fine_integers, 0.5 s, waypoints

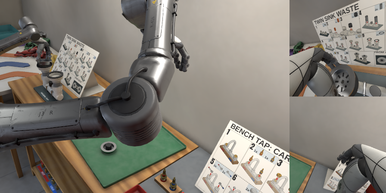R 668 -140 489, 0 0 -100, 100 0 0, 104, tips 9 -10 133, 25 112 135, 7 113 135, -11 113 131. L 407 746 208, -10 -14 -99, -59 -79 17, 83, tips 10 -1 134, 26 -100 135, 7 -100 135, -11 -47 61. Base. Camera 239 -785 843, 42 75 -51, 88 -46 5
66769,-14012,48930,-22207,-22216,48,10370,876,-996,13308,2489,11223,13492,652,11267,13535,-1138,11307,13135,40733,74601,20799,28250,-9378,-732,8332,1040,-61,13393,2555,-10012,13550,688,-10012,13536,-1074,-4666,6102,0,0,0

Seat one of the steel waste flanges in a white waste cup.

66755,-14103,48929,-22208,-22212,47,10370,877,-993,13308,2491,11222,13493,654,11266,13535,-1140,11305,13136,40919,74955,20599,29065,-9653,-249,6847,1008,-847,13468,2564,-9676,13651,677,-9557,13529,-1073,-4597,6137,-10,11,5
